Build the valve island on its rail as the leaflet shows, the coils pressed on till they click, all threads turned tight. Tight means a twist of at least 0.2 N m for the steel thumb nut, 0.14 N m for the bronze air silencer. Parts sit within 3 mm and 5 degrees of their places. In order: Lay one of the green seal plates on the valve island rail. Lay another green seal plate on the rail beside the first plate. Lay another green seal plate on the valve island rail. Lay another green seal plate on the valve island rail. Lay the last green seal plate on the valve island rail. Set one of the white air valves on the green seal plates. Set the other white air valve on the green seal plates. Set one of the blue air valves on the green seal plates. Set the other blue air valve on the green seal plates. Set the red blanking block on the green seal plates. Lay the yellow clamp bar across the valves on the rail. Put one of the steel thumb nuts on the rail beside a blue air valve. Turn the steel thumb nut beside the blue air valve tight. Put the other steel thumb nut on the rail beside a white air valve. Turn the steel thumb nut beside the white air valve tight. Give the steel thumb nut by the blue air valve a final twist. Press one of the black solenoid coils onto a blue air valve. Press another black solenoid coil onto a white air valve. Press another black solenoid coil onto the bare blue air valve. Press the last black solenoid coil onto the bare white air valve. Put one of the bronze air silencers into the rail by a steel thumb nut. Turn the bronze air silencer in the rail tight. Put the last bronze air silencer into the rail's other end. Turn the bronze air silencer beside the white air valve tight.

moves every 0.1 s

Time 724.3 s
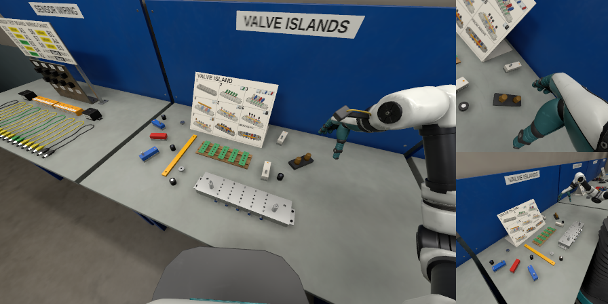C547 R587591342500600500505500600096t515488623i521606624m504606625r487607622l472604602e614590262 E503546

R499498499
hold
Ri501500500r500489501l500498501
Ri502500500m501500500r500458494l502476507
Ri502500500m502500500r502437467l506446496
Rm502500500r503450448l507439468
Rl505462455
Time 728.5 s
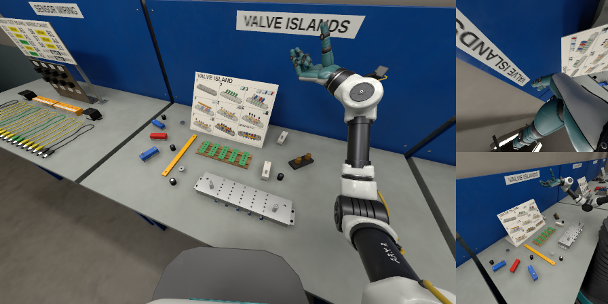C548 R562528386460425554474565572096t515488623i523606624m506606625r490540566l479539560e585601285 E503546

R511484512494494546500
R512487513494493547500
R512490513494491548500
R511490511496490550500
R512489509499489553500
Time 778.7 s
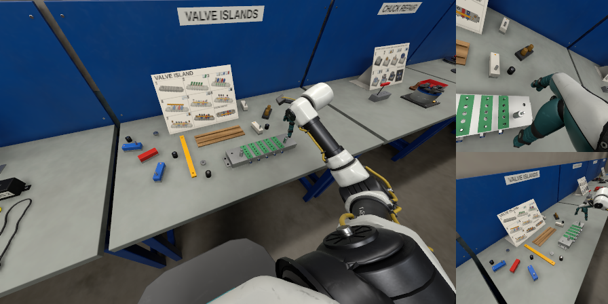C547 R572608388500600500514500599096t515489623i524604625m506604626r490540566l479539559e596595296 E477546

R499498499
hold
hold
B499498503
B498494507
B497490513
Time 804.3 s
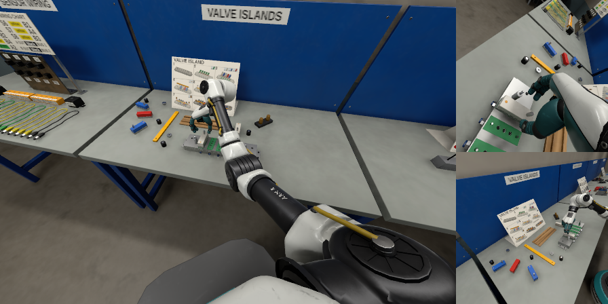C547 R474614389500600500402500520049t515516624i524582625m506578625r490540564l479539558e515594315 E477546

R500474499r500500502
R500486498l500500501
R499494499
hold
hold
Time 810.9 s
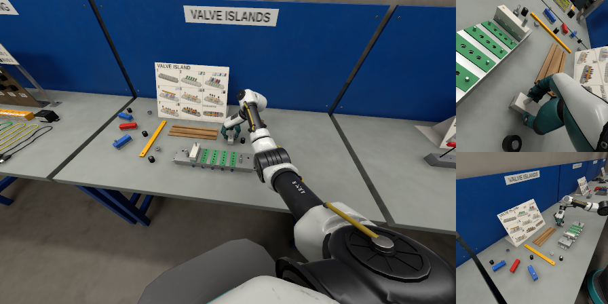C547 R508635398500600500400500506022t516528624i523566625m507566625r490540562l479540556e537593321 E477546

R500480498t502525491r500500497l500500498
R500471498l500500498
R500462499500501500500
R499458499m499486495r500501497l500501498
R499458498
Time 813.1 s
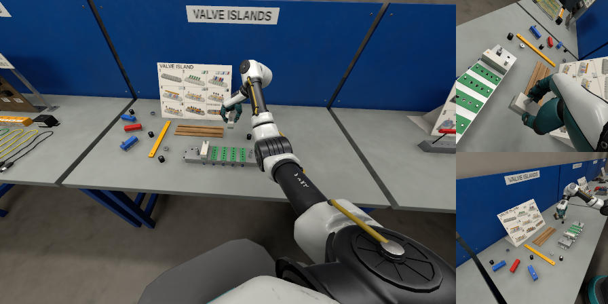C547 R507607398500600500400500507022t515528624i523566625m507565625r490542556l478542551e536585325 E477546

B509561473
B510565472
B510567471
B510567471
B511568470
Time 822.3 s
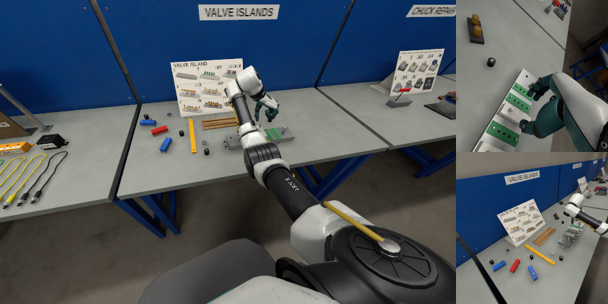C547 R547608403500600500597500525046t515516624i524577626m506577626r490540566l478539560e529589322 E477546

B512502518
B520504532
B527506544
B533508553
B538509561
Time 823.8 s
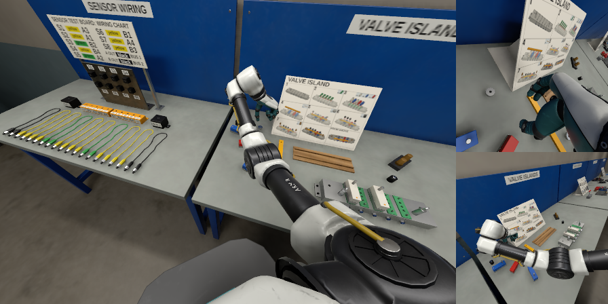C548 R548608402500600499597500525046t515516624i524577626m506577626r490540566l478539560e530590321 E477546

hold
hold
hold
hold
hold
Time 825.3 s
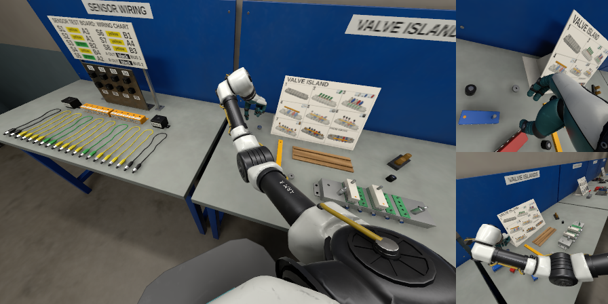C547 R532608409500600499577500563046t515516624i524577626m506577626r490540566l478539560e523591320 E477546

R464516512501470500500
R469528510501474500500
R481532506501485500500
R493528502501494501500
R499517499
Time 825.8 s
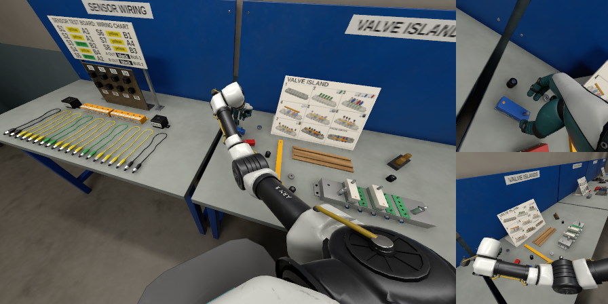C547 R519622414500600500549500587046t515516624i524577626m506577626r490540566l478539560e521596316 E477546

hold
hold
R500506499
R501514500
R502519500
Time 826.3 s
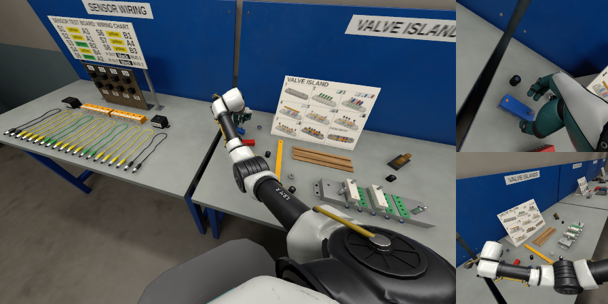C547 R519627414500600500549500587046t515516624i524577626m506577626r490540566l478539560e522598315 E477546

R501518500500500500500
R500517499
R499514499
R499507499
hold
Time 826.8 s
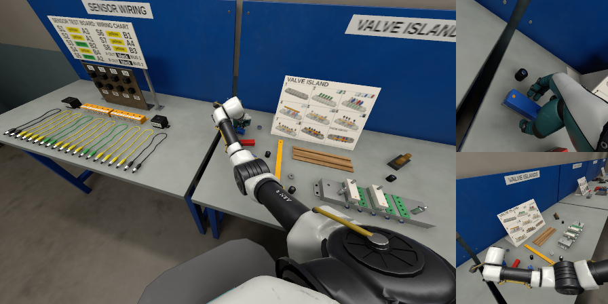C547 R519635415500600500549500587046t515516624i524577626m506577626r490540566l478539560e522600314 E477546

hold
Rt500506500i500494500m500493500
Rt500512500i500488500m500487500
Rt500512500i500487500m500487500
Rt500510500i500494500m500494500
Rt500499500i500497500m500498499
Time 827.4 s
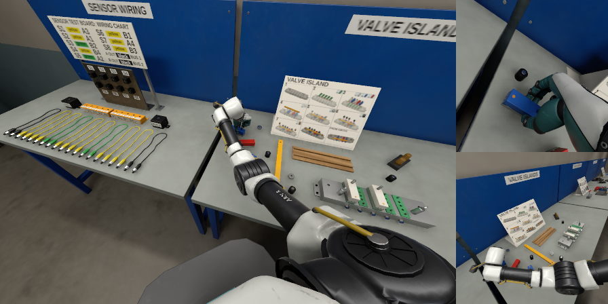C547 R519635415500600500549500587025t515526625i524566626m506566626r490540566l478539560e522600314 E477546

Rt501509497i499495498m500494497r500500499l501500499
Rt502520493i498489496m500489495r500500497l501500497
Rt503528489i498487495m500486494
Rt502527490i498487496r500500497l501500497
R500494498i498486496r500500497l501500498
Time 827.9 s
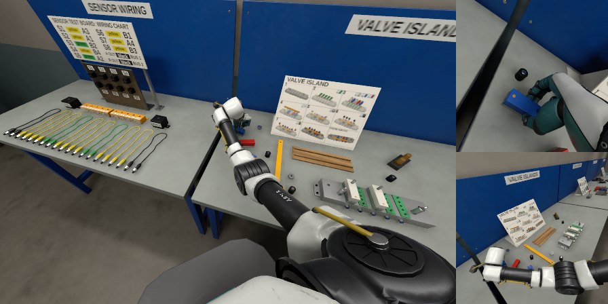C547 R519635415500600500549500587022t515528624i524565625m507565625r490540563l479539557e522600314 E477546

R499490498t502526491m499486494l501500498
R499484499r500500497l500500498
R500476499
R500466499r500501497l500500498
R500459498
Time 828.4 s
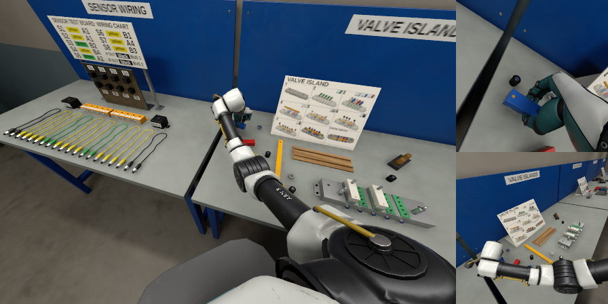C547 R519624415500600500549500587022t515528624i524565625m507565625r490540558l479539553e522597316 E477546

R499457498t503525491i498487496m499487495r500501498l500501498
R499459499
R499466499
R500475499r499501499l500501499
R500486498
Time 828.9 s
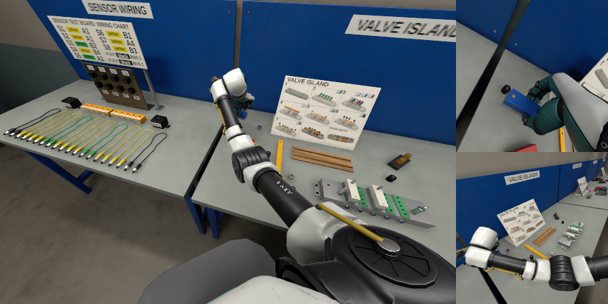C547 R519608415500600500549500587022t515527624i524565625m506565625r490541557l478541552e520591319 E477546

hold
Rt502525492r500502499
hold
hold
B497497497
B491493491
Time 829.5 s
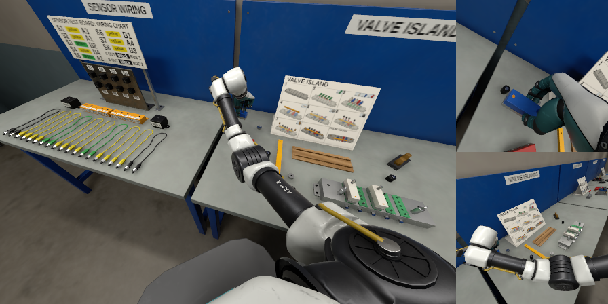C547 R520607414500600500549500587022t515527624i524565625m506565625r490543556l478541551e521590319 E477546

Rt502524492i498488496m499488495 B484488485
B478483480
B473479475
Ri499488496 B469476471
B465474467
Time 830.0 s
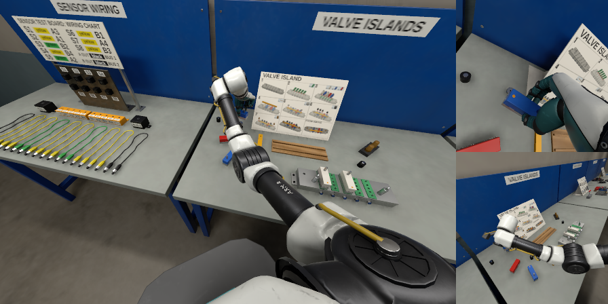C547 R520607414500600500549500587022t515527624i523565625m506565625r490543556l478541551e521591319 E477546

B462472464
B461471463
B460470463
B460470463
B463472465
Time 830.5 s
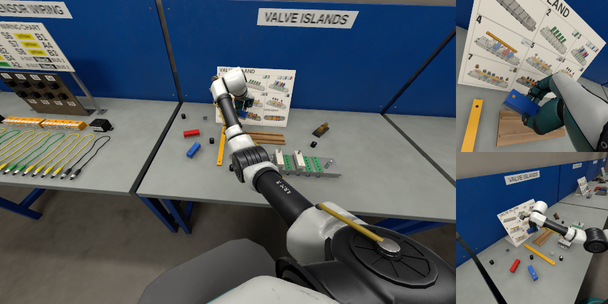C547 R519607414500600500549500587022t515527624i524565625m506565625r490543556l478541551e520590319 E477546

B466474468
B469477471
B474480476
B480484481
B486489486
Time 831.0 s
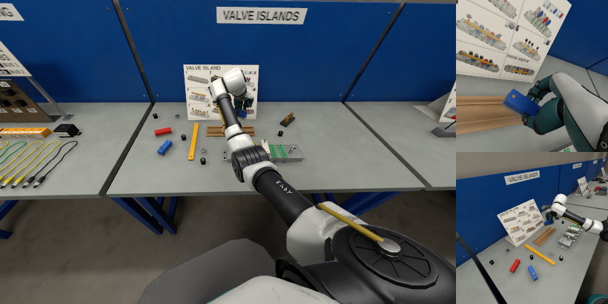C547 R519607415500600500549500587022t515527624i524565625m506565625r490543556l478541551e521590320 E477546

B492494492
hold
hold
hold
hold
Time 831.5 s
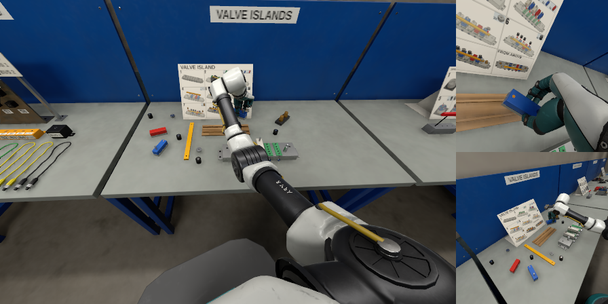C547 R519607415500600500549500587022t515527624i524565625m506565625r490543556l478541551e520590319 E477546

hold
hold
hold
hold
R504497494500493500500
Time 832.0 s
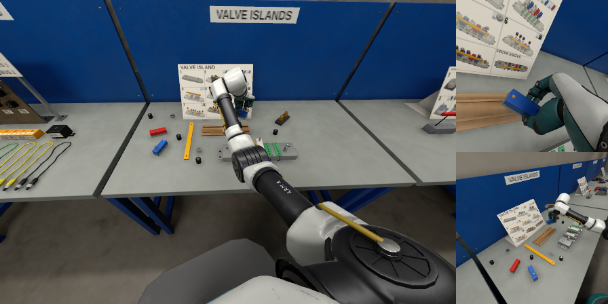C547 R519607414500600500549500587022t515527624i524565625m506565625r490543556l478541551e520590320 E477546

R510497490500485500500
R517498486500478500500
R520498483500473500500
R522498481500470500500
R522497481500469500500
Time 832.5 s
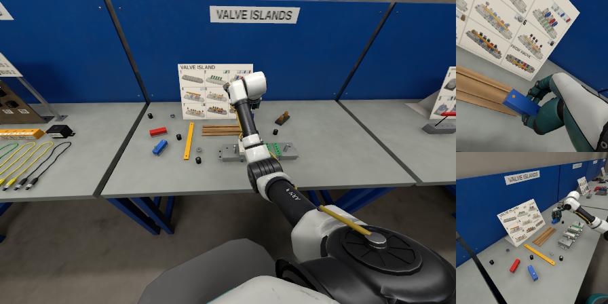C547 R527607408500600500515500599022t515527624i524565625m506565625r490543556l478541551e535601316 E477546

R522497481500468500500
R522498480500468501500t501524492m500488496
R522498480499468501500
R523497480499468501500
R523497481500468501500
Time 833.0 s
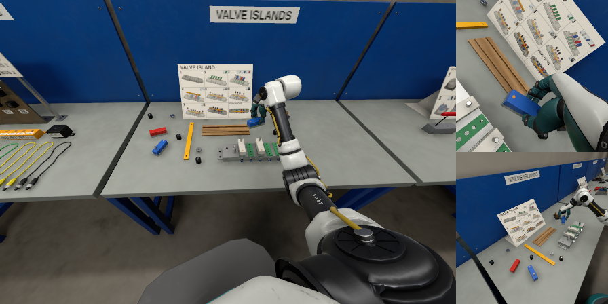C547 R540607398501600500452500588022t514527624i524565625m506565626r490543556l478541551e564603312 E477546

R522497481500469501500
R522497481499469500500
R523498481499468500500
R523498481499468501500t502523493i498489497
R523498480499468501500
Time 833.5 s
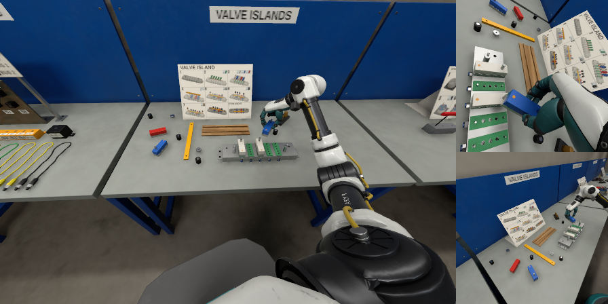C547 R552608388501600500411501546022t514527624i524565625m506565626r490543556l478541551e585593308 E477546

R523499481500469501500
R523503481500470501500
R520514483499474501500t502521493m500489496
R515524487499479500500i499490497
R508528492499488500500
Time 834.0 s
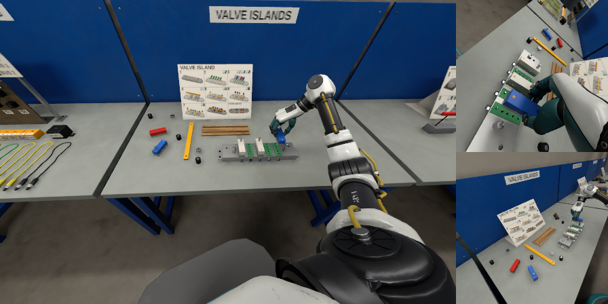C547 R563614380500600501400500497022t514527624i524565625m507565626r490543556l478541551e588589308 E477546

R502526496t502522493
R499515498
hold
R500497498
hold
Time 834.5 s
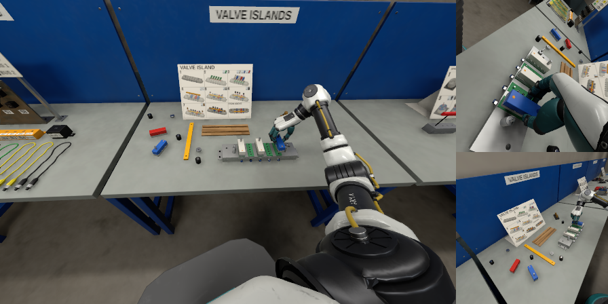C547 R563622379499600500400499494022t514527624i524565625m507565626r490543556l478541551e588591307 E477546

R500498498
R498501498
R497504498500501499500
R498504498t503521493
R499503498
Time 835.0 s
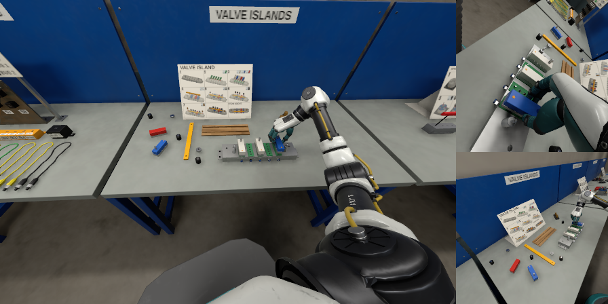C547 R563624379500600500400500495022t515527624i524565625m507565626r490543556l478541551e588592306 E477546

R499503498
R499503498
R500501499
hold
Rt503522493i498489497m499488495
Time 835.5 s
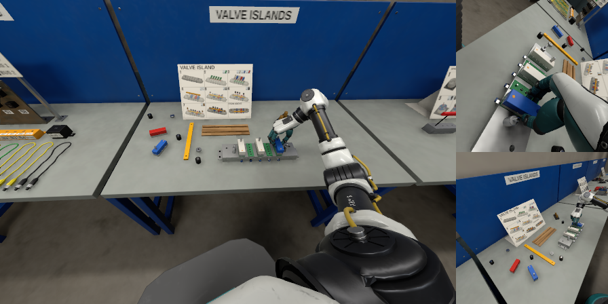C547 R563626379500600500400500495022t515527624i524565625m507565626r490543556l478541551e587593306 E477546

hold
R499498498t502517495i499492497m499491496
R499499498t500506499i500497499m500497499
R499500498t500499500i500501500m500501500
Rt500497500i500503500m500503500
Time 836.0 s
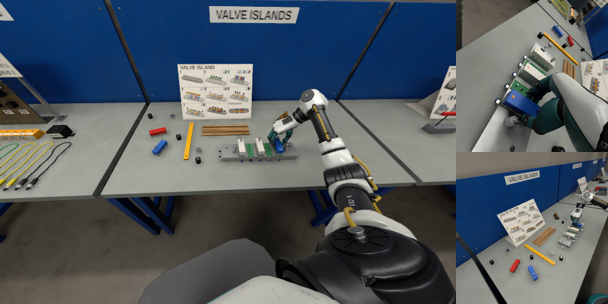C547 R563626379500600500400500495025t515526624i524566626m507566626r490543556l478541551e587593306 E477546

Rt500496500i500505500m500505500
Rt500492500i500509500m500510500r500498504l500500503
R500496499t500495500i500507500m500507500l500499503
R500488499r500498507l501498506
R500477498i499500500r500500504
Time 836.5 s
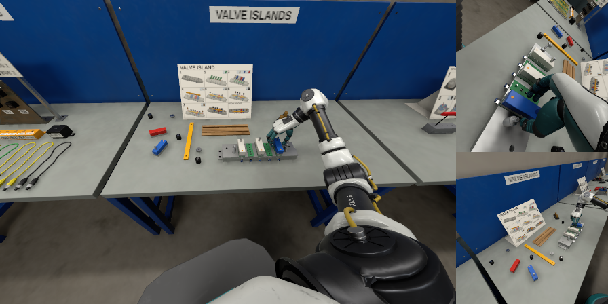C547 R563625379500600500400500495041t515519624i524575625m507575626r490541560l478540555e587593306 E477546

R499467498r500500504l500500503
R499463498l500500502
R499467499t500501500r500500502
R499475499
R500486499r500499501l501500501
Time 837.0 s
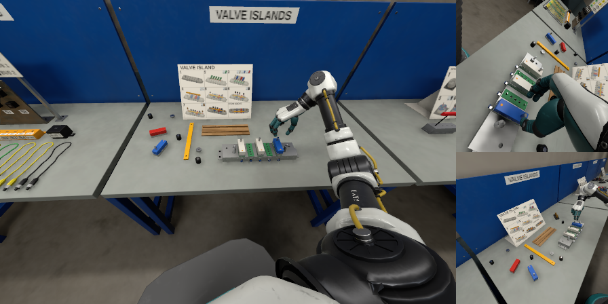C547 R563609379500600500400500495040t515519624i523574626m507575626r490541565l478539559e588587309 E477546

R500494498r500499501
hold
hold
hold
B500499505
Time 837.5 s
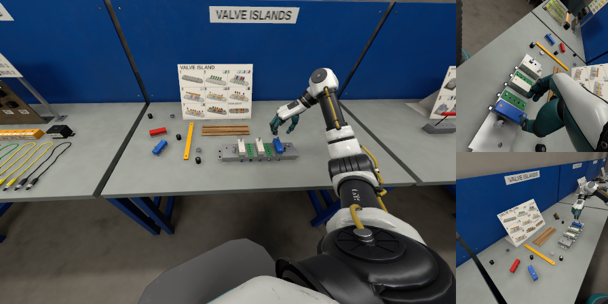C547 R563608379500600500400500495040t515519624i523574626m507575626r490540566l479539559e588587309 E477546

B501498513
B502496523
B502495532
B502493541
B503492549
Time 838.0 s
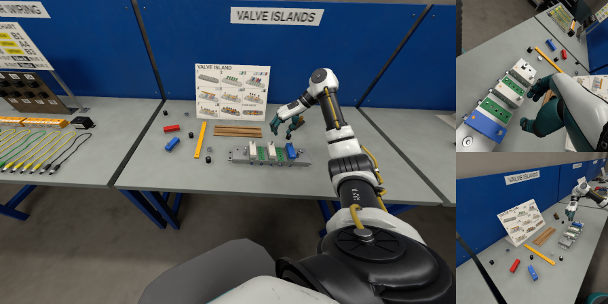C547 R563608379500600500400500495040t515519624i523574626m507575626r490540566l479539559e590587308 E477546

B504491555
B504490561
B505489569
B505488574
B505487576
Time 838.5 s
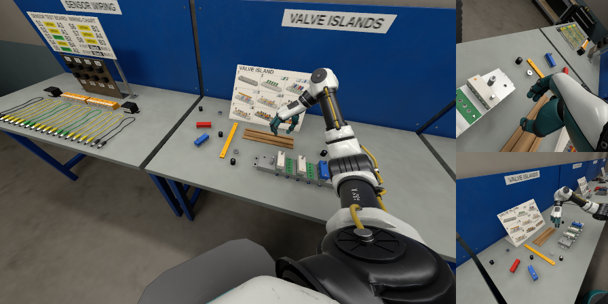C547 R563608379500600500400500495040t515519624i523574626m507575626r490540566l479539559e588587310 E477546

B505487577
B506487579
B506487581
B506488580
B505488576
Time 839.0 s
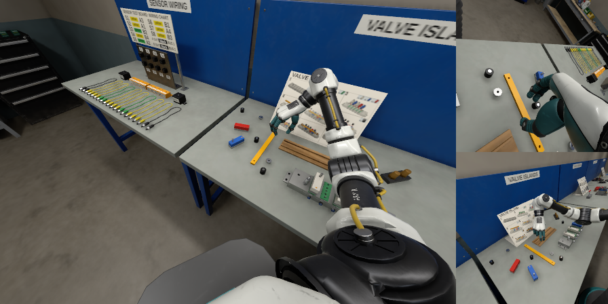C547 R563608379500600500400500495040t515519624i523574626m507575626r490540566l479539559e590587306 E477546

B505488572
B505489568
B504490563
B504491556
B503492549
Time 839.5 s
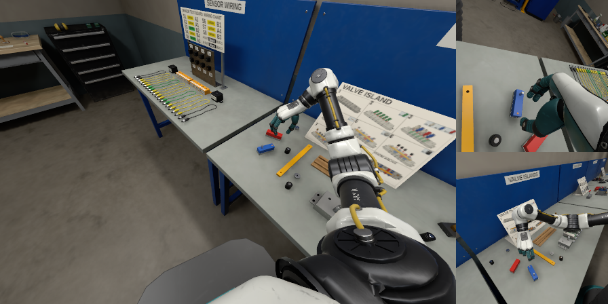C547 R563608379500600500400500495040t515519624i523574626m507575626r490540566l479539559e589587307 E477546

B503493541
B502494532
B501496524
B501498515
hold
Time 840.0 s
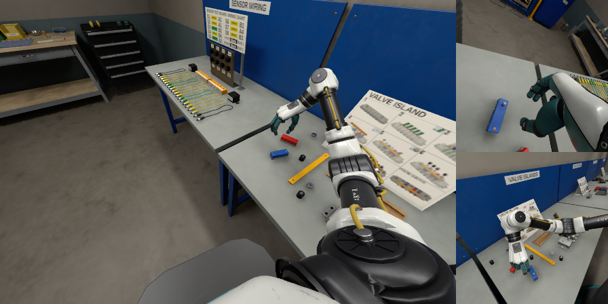C547 R563608379500600500400500495040t515519624i523574626m507575626r490540566l479539559e588587309 E477546

hold
hold
R493498487500494500500t500493500i500507500m500506500
R490501478500488500500t500481500i500519500m500518500
R502516479500487500500t500472499i500529499m500528499
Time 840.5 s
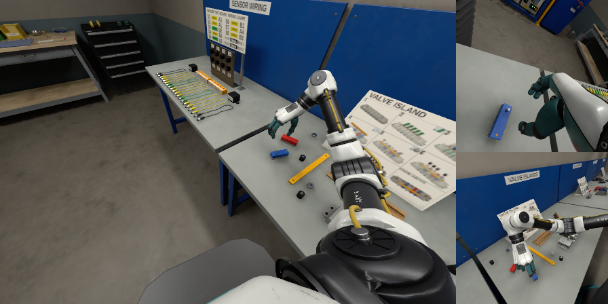C547 R561609373501600500401501484065t515507625i523587626m507587626r490540566l479539559e590587307 E477546

R515531485500488501500t500477499
R515535493500493501500
R506529497500497500500
R500516498
hold
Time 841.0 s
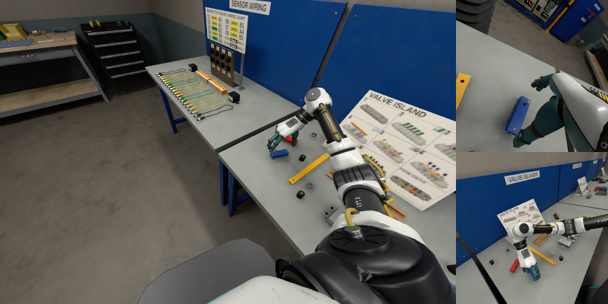C547 R566623371500600500403500475096t515489623i523604625m507604625r490540566l479539559e592591303 E477546

hold
hold
R501506500
R502515502
R501520502
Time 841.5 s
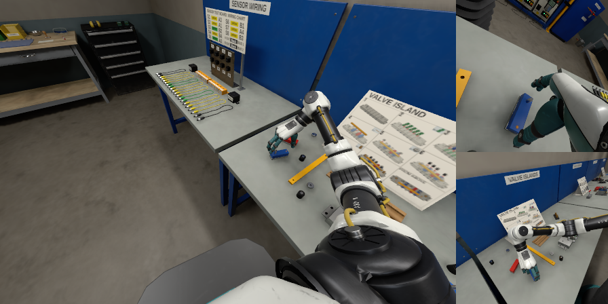C547 R566628372500600500403500475096t515489623i523604625m507604625r490540566l479539559e591592304 E477546

R500519500
R499518498
R499515498
R500508499
hold
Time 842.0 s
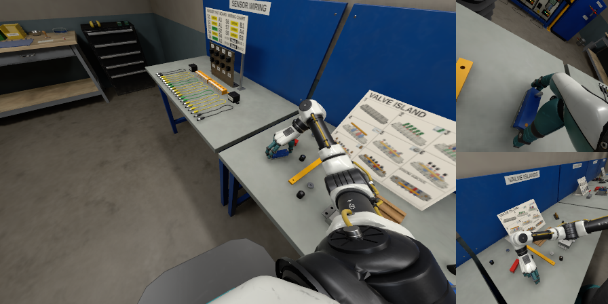C547 R566636372500600500403500475096t515489623i523604625m507604625r490540566l479539559e589596303 E477546

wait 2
R499498498
Rt500509501i500494501m500493500
Rt500509502i500492502m500498501
Rt500510502m500495501r500500499l500500499
Rt500503500i500497500m500495500r500500501l500499500
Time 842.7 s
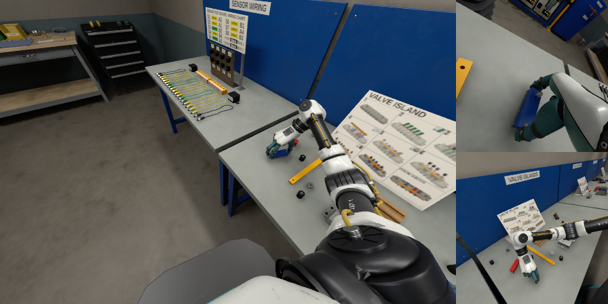C547 R566636372500600500403500475085t515498625i523597626m507599626r490540565l479539559e589596303 E477546

Rt500497499i500497499m500490500
Rt500506501i500499500m500498500r500500499
Rt500520502i500494502m500496501r500500497l500501498
Rt501532501i499490502m500492500l501500497
Rt501527501i499488502m499489500r500500497l501501497
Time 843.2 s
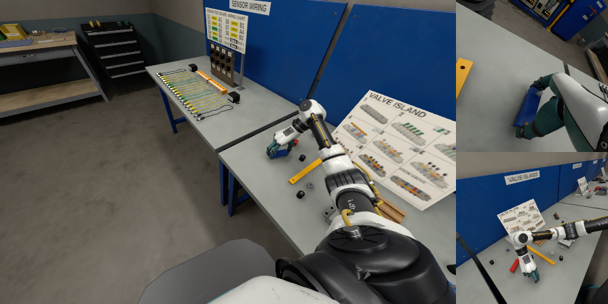C547 R566636372500600500403500475079t515502626i523597626m507596626r490540563l479539557e589596303 E477546

R499495498t501525499i499485501m499486499r500500497l501501497
R499491499r500500497
R500480499r500500497l500500498
R499468500500501500500t501526499m500488499r500500497l500500498
R498455504500504500500
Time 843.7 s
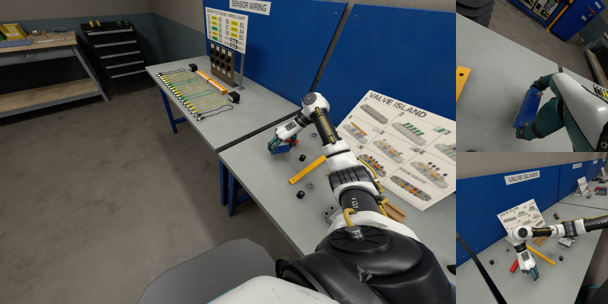C547 R566626372500600500403500476079t515502625i523595626m506595626r490540559l479540553e590593303 E477546

R495449511500509500500r500501498l500501498
R491456524501518500500
R487469535500527500500
R484480540500531500500r499501499l500501499
R482487539501531500500
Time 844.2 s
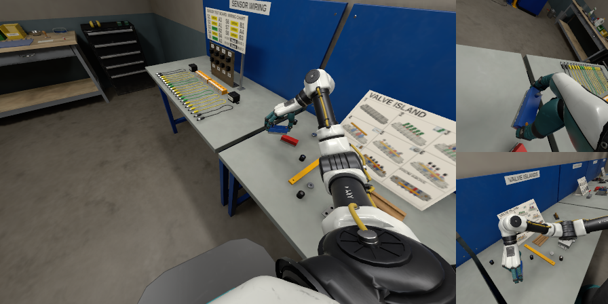C547 R560609389500600500402500518079t515502625i523595626m506595626r490541557l478541552e583588312 E477546

R481492536501531500500
R480494532501532500500r500501499
R477497528501532499500
R475498524501531499500
R470499518501531499500
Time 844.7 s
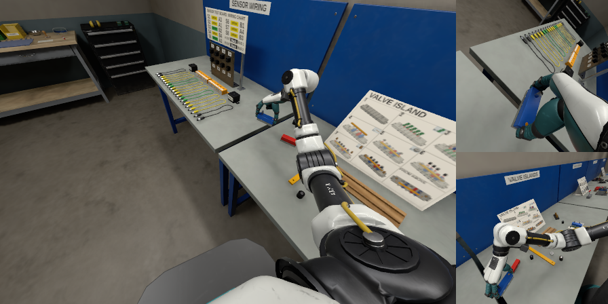C547 R549608405500600499428500569079t515502625i523595626m506595626r490542556l478542551e569591318 E477546

R466498510501531499500
R460499497501531499500
R454499484501530500500
R454499469501523500500
R456498458500516499500
